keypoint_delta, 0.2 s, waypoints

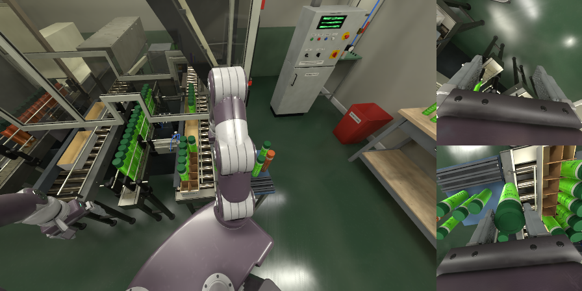R 0 639 473, 1 100 -5, -99 1 -10, 51. L -483 599 105, 0 100 0, -71 0 -71, 94. Base. Head -45 52. Camera 1041, 0 79 62, 100 0 0

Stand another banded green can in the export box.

R453499470488500498508499500 L500500500499500500499500500 B500500500
